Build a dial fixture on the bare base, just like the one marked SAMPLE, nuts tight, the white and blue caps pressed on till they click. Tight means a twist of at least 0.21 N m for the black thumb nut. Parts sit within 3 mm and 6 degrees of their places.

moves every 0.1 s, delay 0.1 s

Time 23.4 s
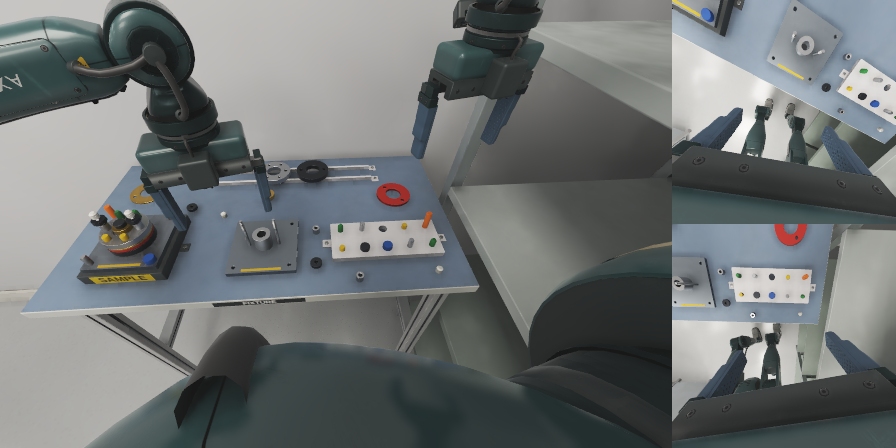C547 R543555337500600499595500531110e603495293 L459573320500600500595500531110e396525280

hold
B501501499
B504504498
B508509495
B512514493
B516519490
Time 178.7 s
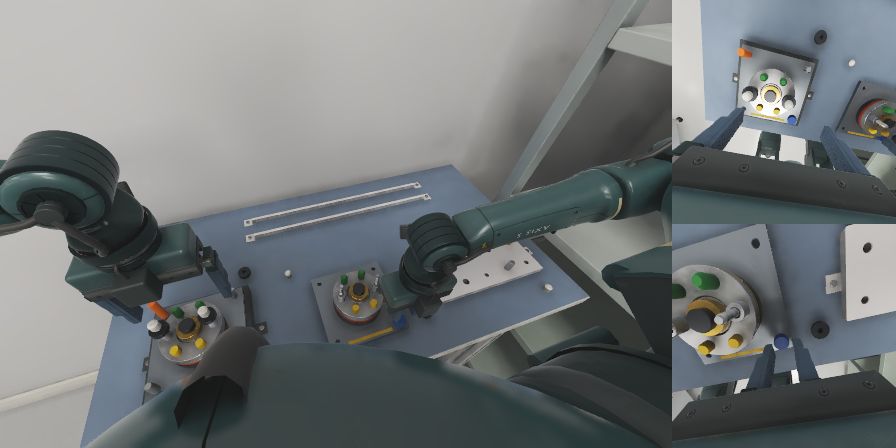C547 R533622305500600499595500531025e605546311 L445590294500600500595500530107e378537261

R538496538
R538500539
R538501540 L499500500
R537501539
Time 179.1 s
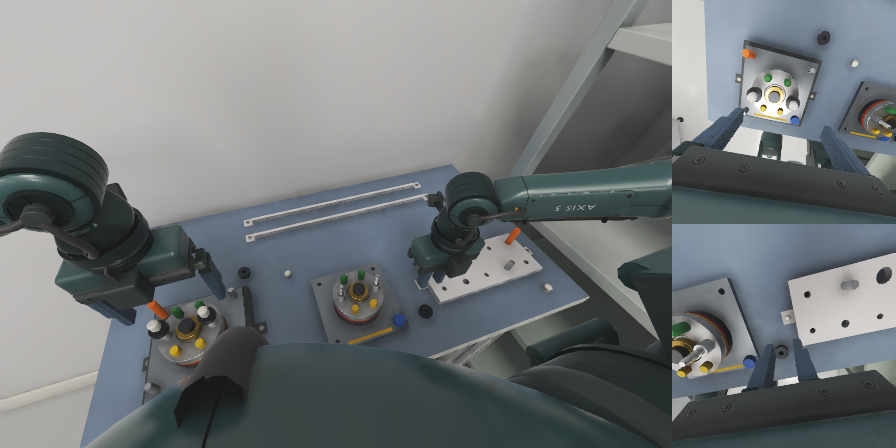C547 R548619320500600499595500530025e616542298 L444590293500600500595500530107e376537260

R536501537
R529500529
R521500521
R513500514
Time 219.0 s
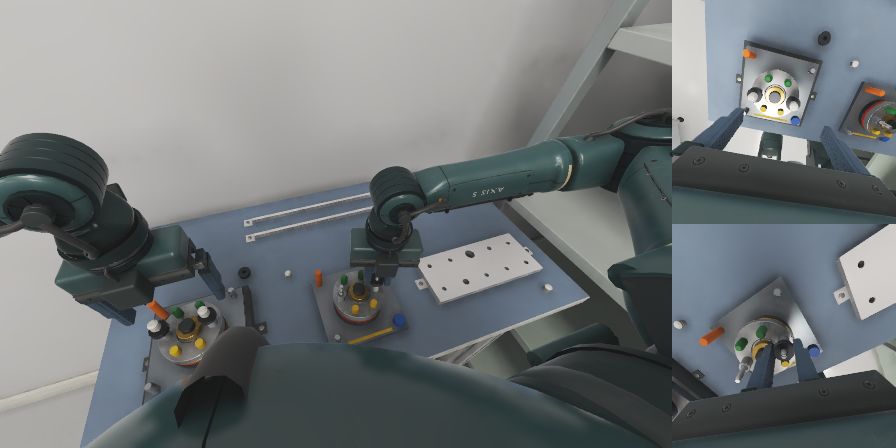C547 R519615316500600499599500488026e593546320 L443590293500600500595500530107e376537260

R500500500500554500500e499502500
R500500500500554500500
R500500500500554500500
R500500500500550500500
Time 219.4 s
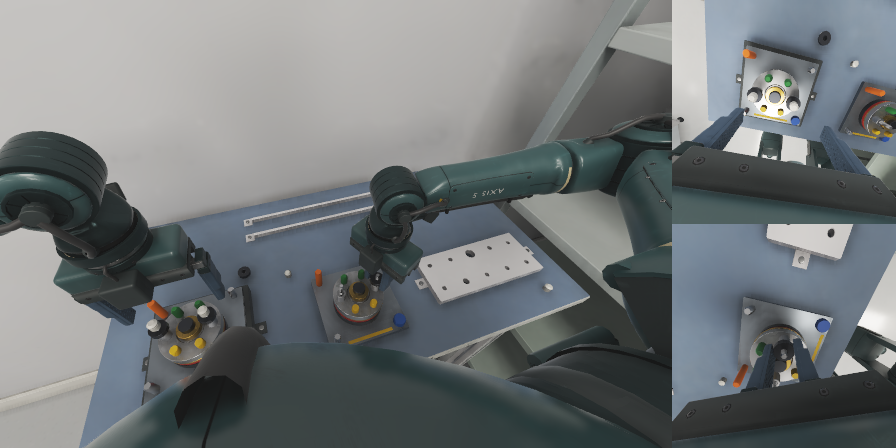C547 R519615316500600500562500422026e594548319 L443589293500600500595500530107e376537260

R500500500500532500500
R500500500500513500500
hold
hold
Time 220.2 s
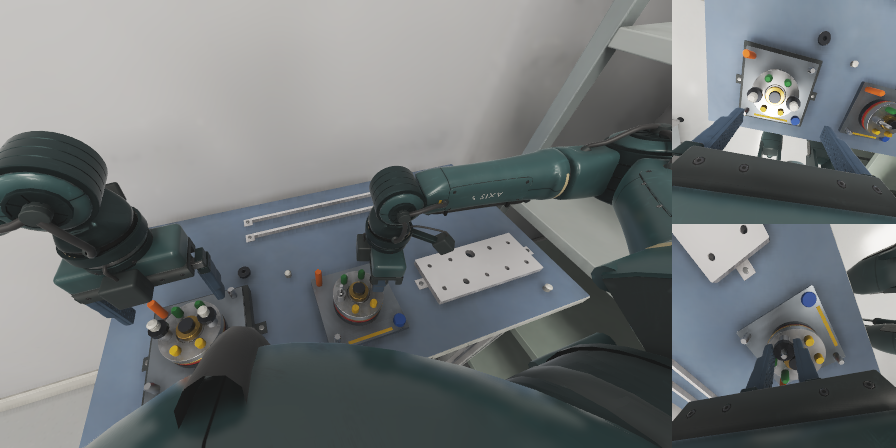C547 R519615316500600499490499401026e594551319 L443589293500600500595500530107e376537260

R500500500500554500500
R500500500500553500500
R500500500500554500500
R500500500500554500500e501504499
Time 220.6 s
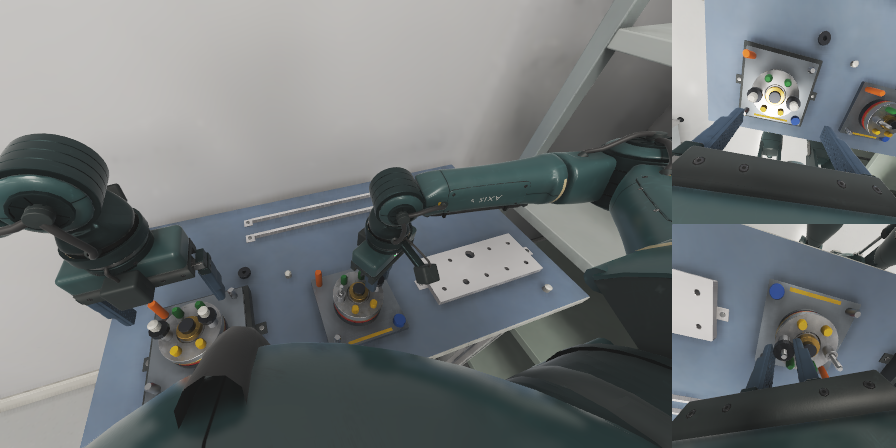C547 R519616316500600499423500436026e594553318 L444590293500600500595500530107e376537260

R500500500500554500500
R500500500500554500500
R500500500500554500500
R500500500500554500500e501503499
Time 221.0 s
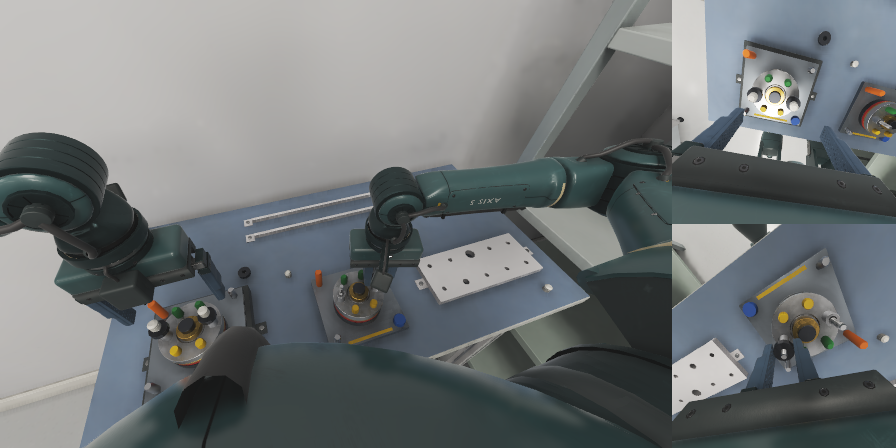C547 R519615316500600499400501509026e594555317 L443590293500600500595500530107e376537260

R500500500500553500500
R500500500500554500500
R500500500500554500500
R500500500500550500500
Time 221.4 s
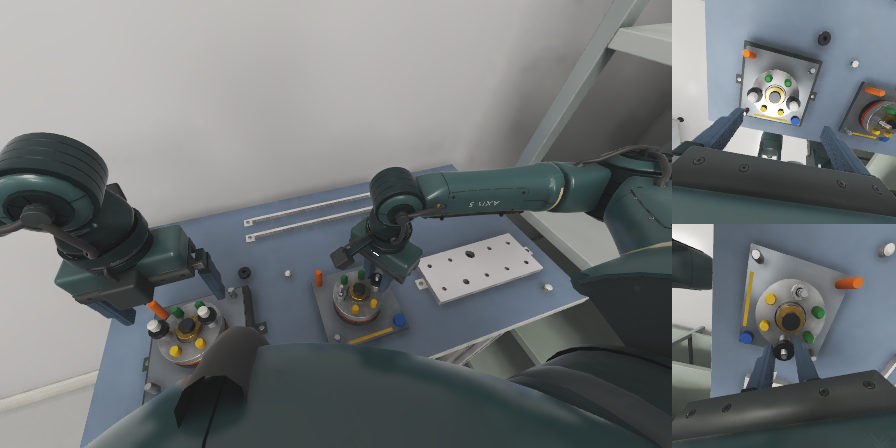C547 R519615316500600499435501576026e594557317 L443590293500600500595500530107e376537260

R500500500500532500500e500500500
R500500500500513500500
hold
hold
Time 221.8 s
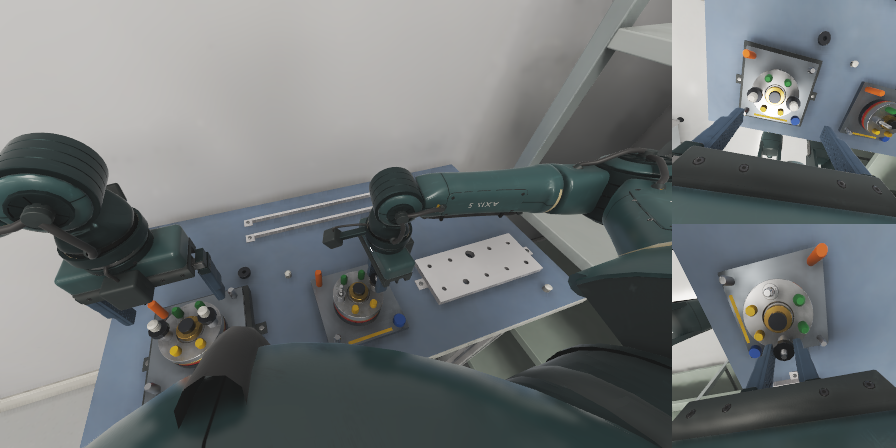C547 R519615316500600499469501595026e594558317 L443590293500600500595500530107e376537260

R500500500500499500515
R500500500500499500511
hold
hold
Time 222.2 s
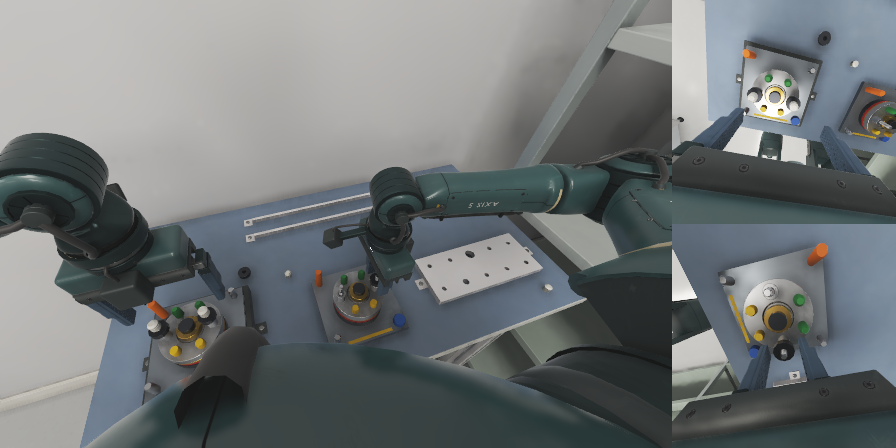C547 R519615316500600499468501595037e594558317 L443590293500600500595500530107e376537260

R500500500500497500500
R500500500500479500500
R500500500500459500500
R500499500500448500500
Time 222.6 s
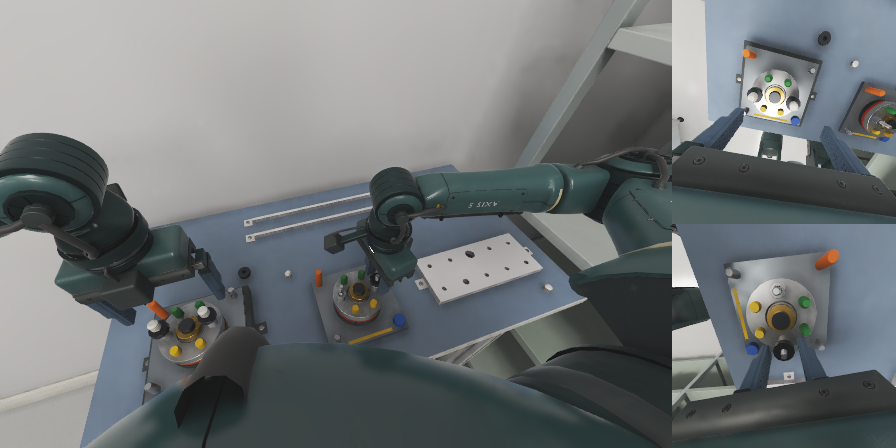C547 R519616316501600499450501587037e594558317 L443590293500600500595500530107e376537260

R500499500500446500500
R500500500500446500500
R500501500500446501500e499491502
R500500500500446501500
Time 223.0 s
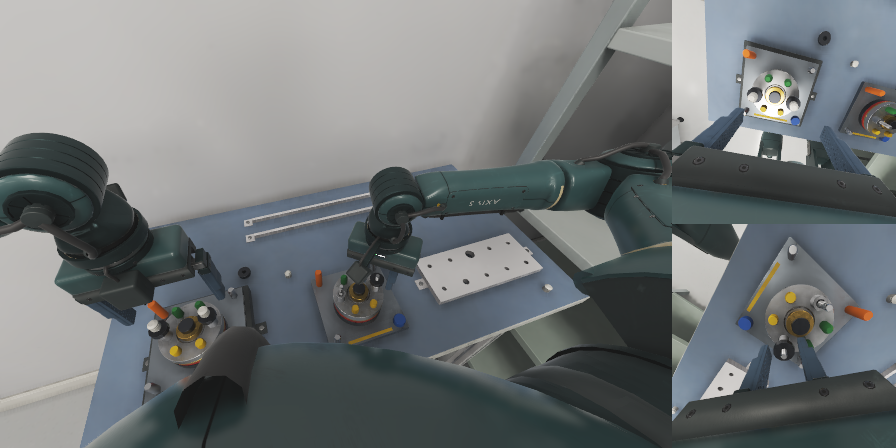C547 R519615316501600499404501527037e594556317 L443590293500600500595500530107e376537260

R500500500500446500500
R500500500500446500500
R500500500500446500500
R500500500500446500500
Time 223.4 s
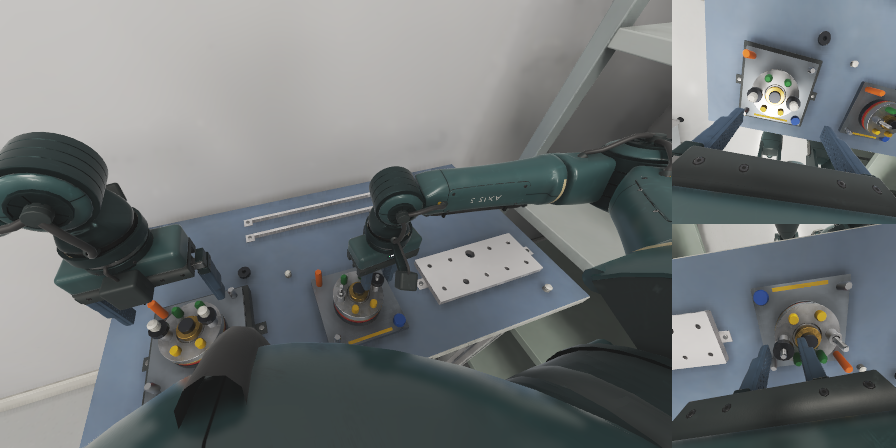C547 R519615316500600499413500452037e594553318 L443590293500600500595500530107e376537260

R500500499500446500500
R500500500500447500500e500493502
R500500500500446500500
R500500500500446500500
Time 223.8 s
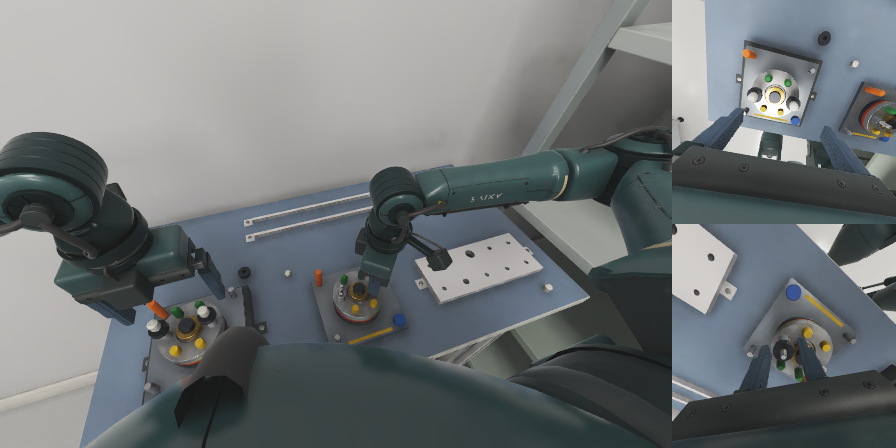C547 R519615316501600499471499404037e594551319 L443590293500600500595500530107e376537260

R500500500500446500500
R500500500500446501500
R500500500500446501500e499492501
R500500500500446500500
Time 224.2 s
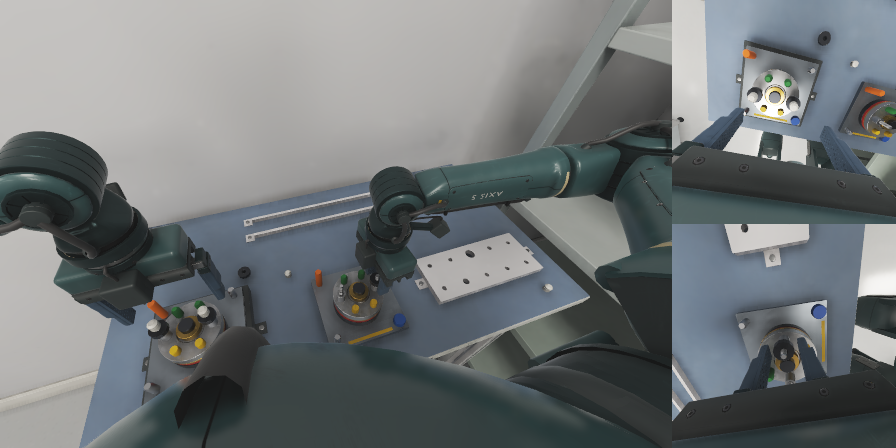C547 R519615316500600499547499412037e594550319 L443589293500600500595500530107e376537260

R500499500500446500500
R500500500500446500500
R500500500500446500500
R500500500500446500500
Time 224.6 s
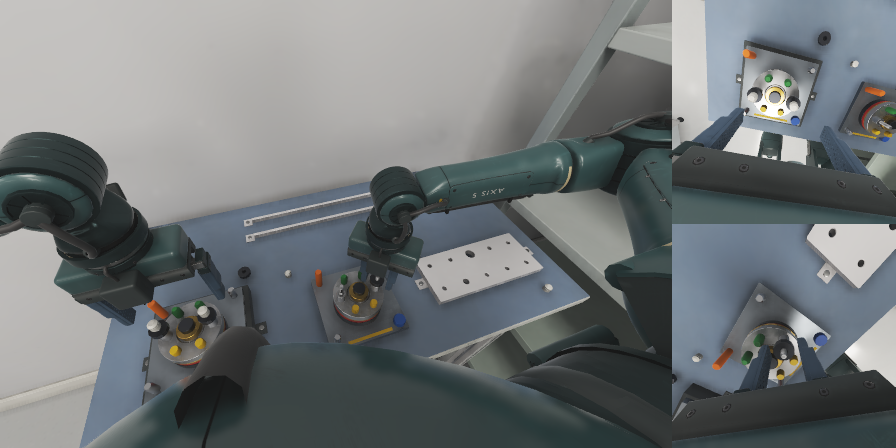C547 R519615316500600499595500470037e594547319 L443590293500600500595500530107e376537260

R500500500500446500500e498492502
R500500500500446500500
R500500500500446500500
R500500500500446500500
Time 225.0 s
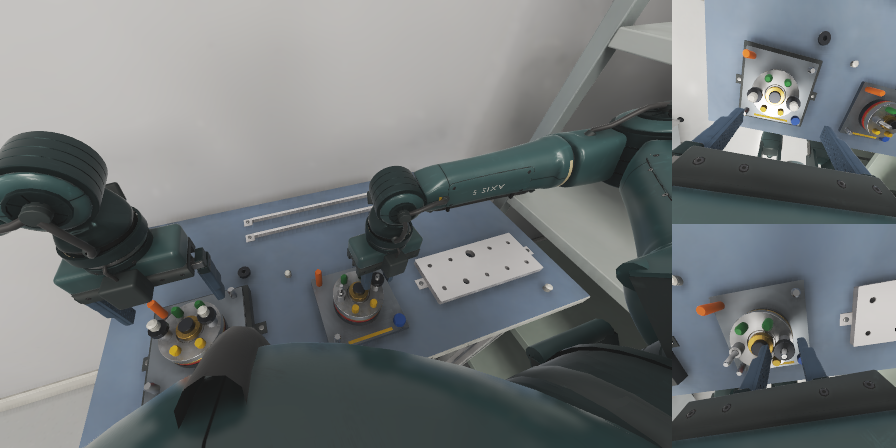C547 R519615316500600499589500546037e593545320 L443589293500600500595500530107e376537260

R500500500500447500500
R500500500500446500500
R500500500500450500500
R500500500500468500500e498496501
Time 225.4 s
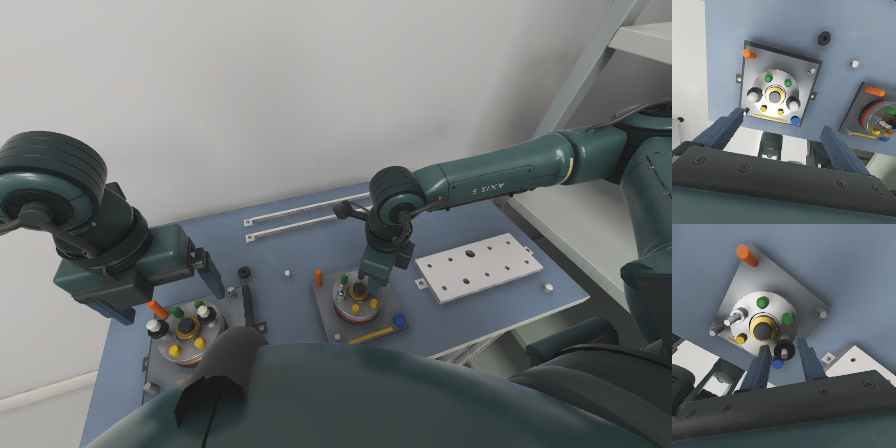C547 R519615316500600499532501595037e593544320 L443589293500600500595500530107e376537260

R500500500500488500500
hold
R500500500500500500463
hold
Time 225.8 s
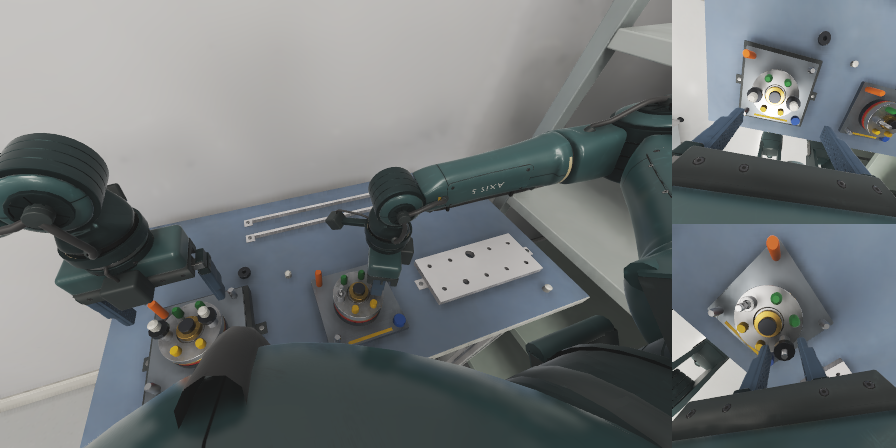C547 R519616316501600499513501599037e592543321 L443590293500600500595500530107e376537260

hold
hold
R500500500500504500500
R500500500500521500500
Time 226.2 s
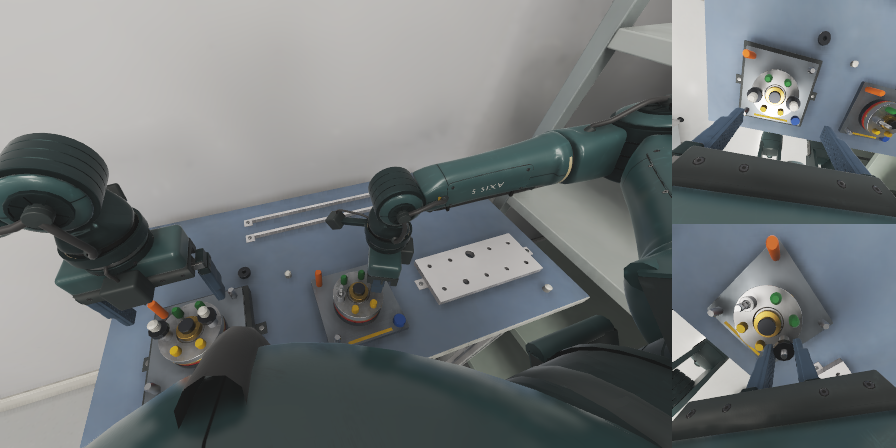C547 R519616316501600499514501599026e592543321 L443590293500600500595500530107e376537260

R500500500500541500500
R500500500500551500500
R500500500500554500500e502503499
R500500500500554500500
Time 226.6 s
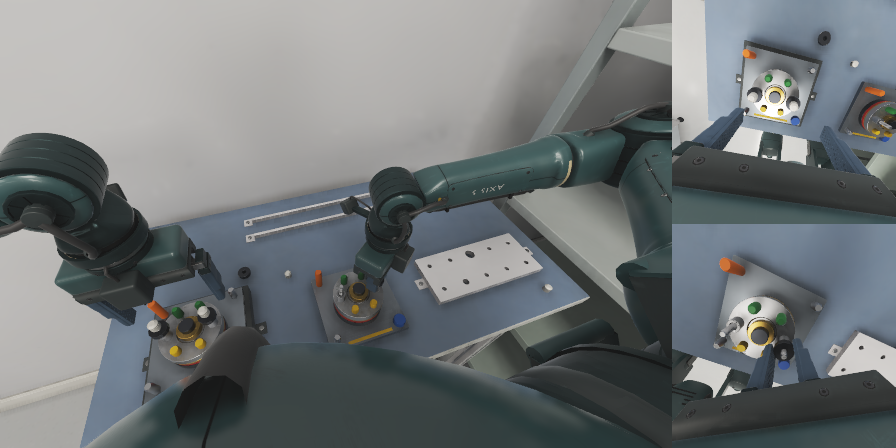C547 R519616316500600499565501576026e593545320 L443590293500600500595500530107e376537260

R500500500500554500500
R500500500500554500500
R500500500500554500500e499501500
R500500499500554500500
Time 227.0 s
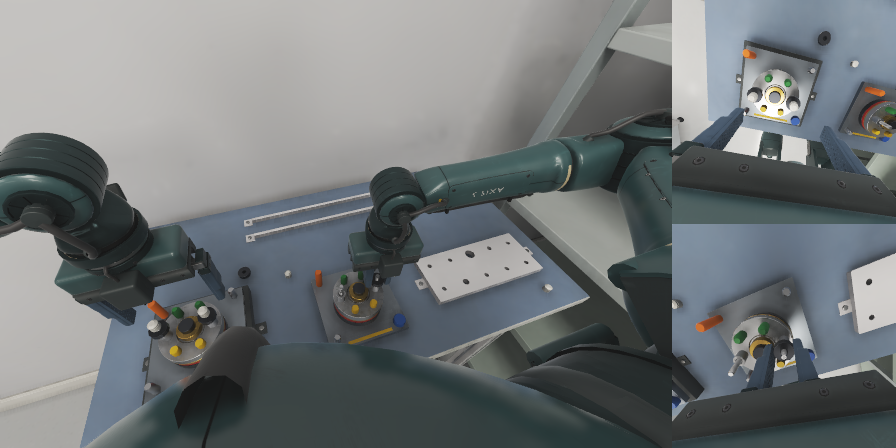C547 R519616316500600499600500508026e593546320 L443590293500600500595500530107e376537260

R500500499500554500500
R500500499500554500500
R500500500500554500500
R500500500500554500500
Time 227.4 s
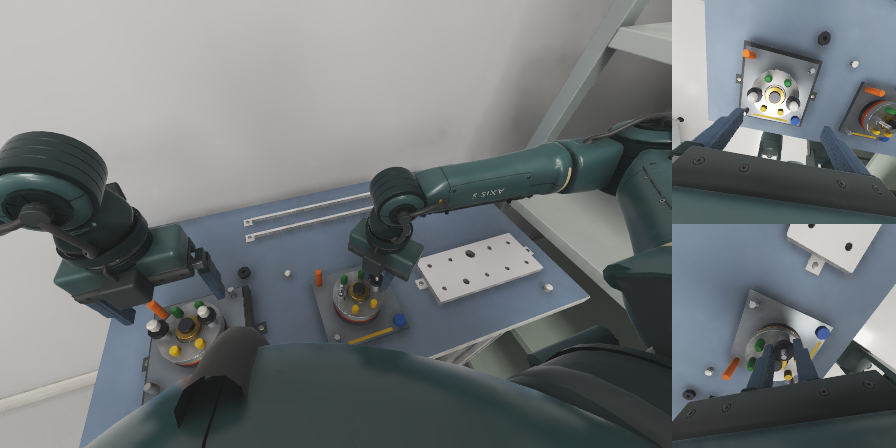C547 R519615316500600500577500436026e594548319 L443589293500600500595500530107e376537260

R500500500500554500500
R500500500499554500500e500503499
R500500500499554500500
R500500500500554500500
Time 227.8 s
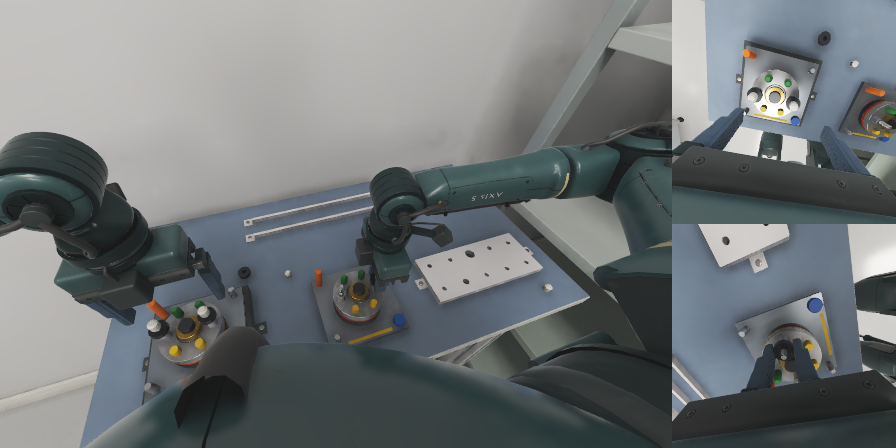C547 R519616316500600499510499400026e594550319 L443590293500600500595500530107e376537260

R500500500500554500500
R500500500500553500500e501504499
R500500500500554500500
R500500500500554500500
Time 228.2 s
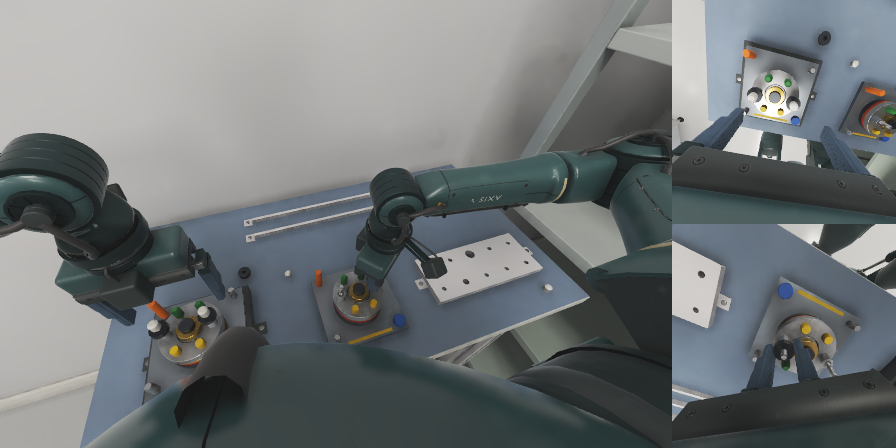C547 R519616316500600499437500422026e594552318 L444590293500600500595500530107e376537260

R500500500500555500500
R500500500500554500500e500501500
R500500500500554500500
R500500500500553500500
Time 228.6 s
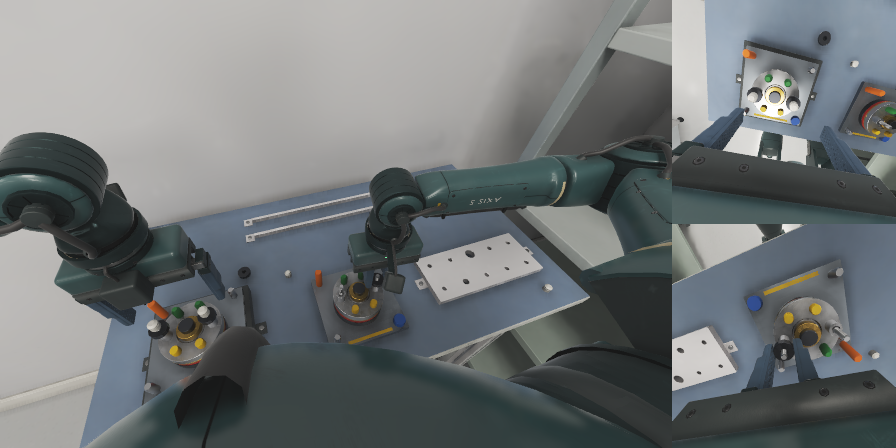C547 R519616316501600499401500489026e594554318 L443590293500600500595500530107e376537260

R500500500500554500500
R500500500500554500500
R500500500500554500500
R500500500500554500500
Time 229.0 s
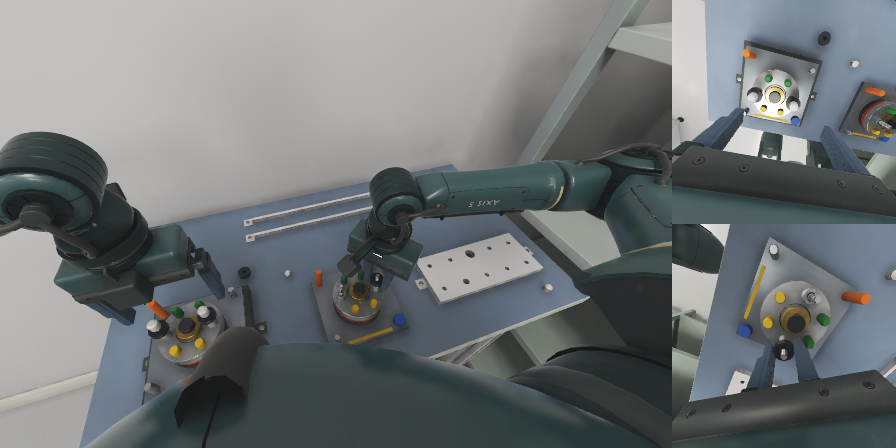C547 R519616316501600499421501562026e594556317 L443590293500600500595500530107e376537260

R500500500500551500500e501502499
R500500500500533500500
hold
hold
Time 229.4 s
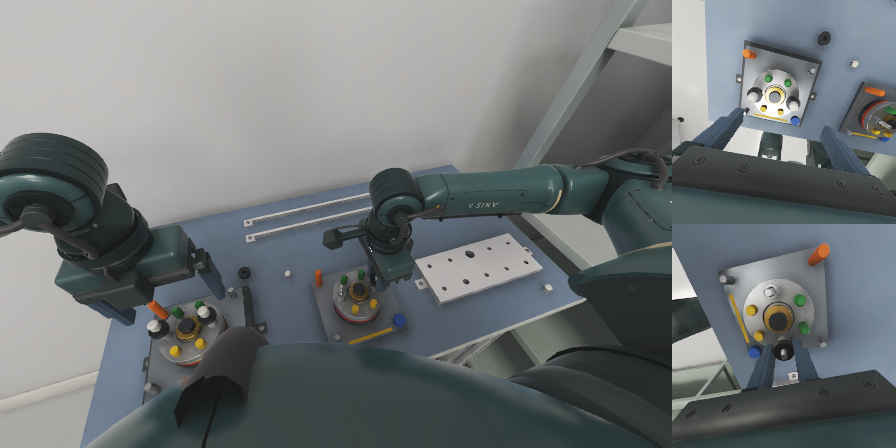C547 R519616316501600499468501595026e594558317 L443590293500600500595500530107e376537260

hold
R500500500500500500515
R500500500500500500511
hold
hold
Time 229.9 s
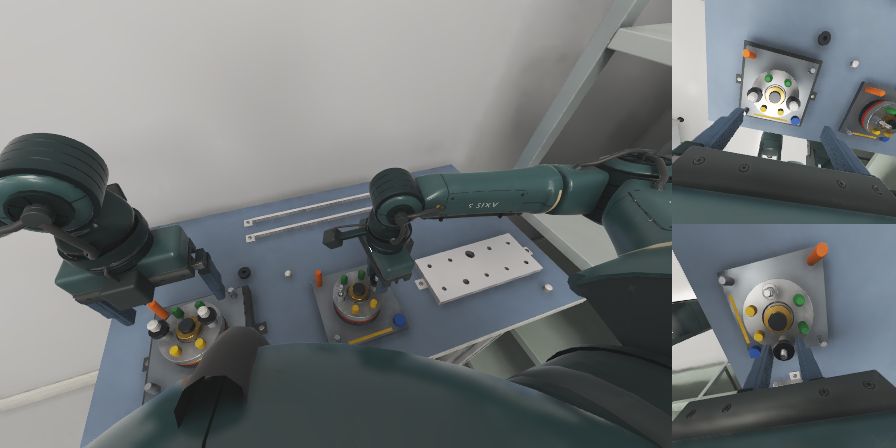C547 R519616316501600499468501595036e594558317 L443590293500600500595500530107e376537260

R500500500500488500500
R500500500500468500500
R500500500500453500500
R500500500500447501500
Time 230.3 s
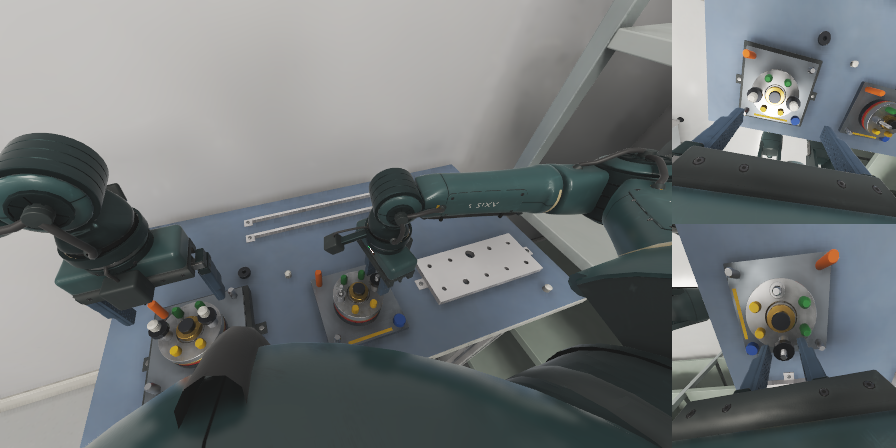C547 R519616316501600499450501586037e594558317 L443590293500600500595500530107e376537260

R500500500500446501500
R500500500500446500500e501493502
R500500500500446500500
R500499500500446500500
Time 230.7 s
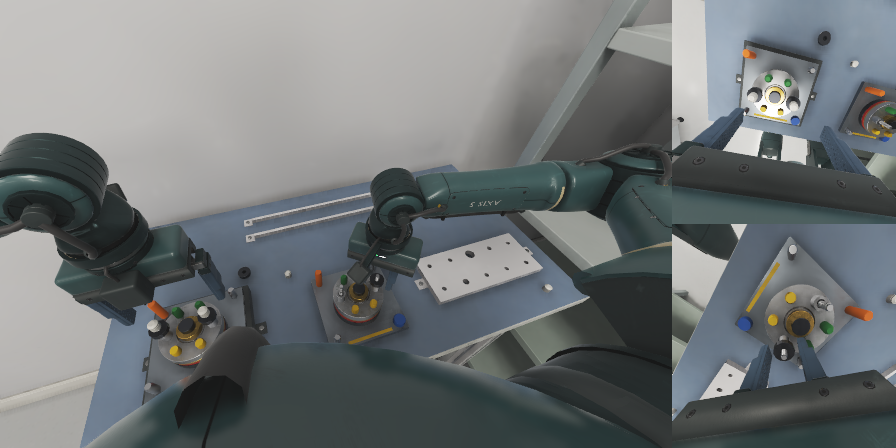C547 R519616316500600499404500527037e594556317 L443590293500600500595500530107e376537260

R500500500500446500500
R500500500501447500500e499494502
R500500500500447500500
R500500500500446500500
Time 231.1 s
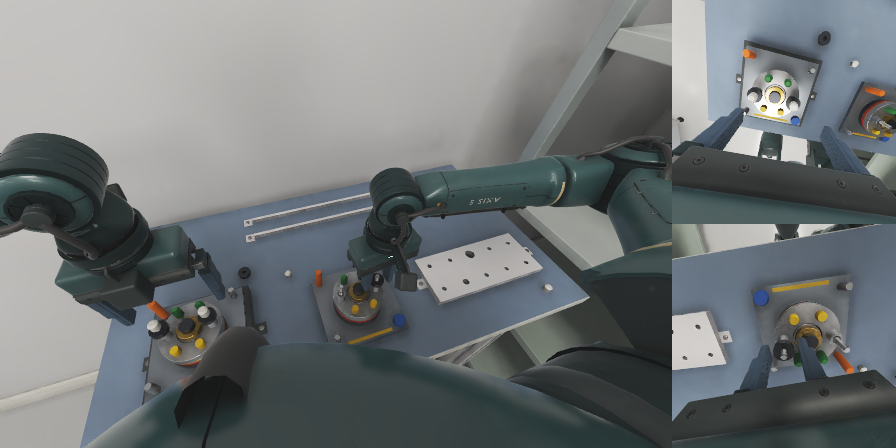C547 R519616316500600499412500452037e594554318 L443590293500600500595500530107e376537260

R500500500500446500500
R500500500500446500500e500493502
R500500500500446500500
R500500500500446500500
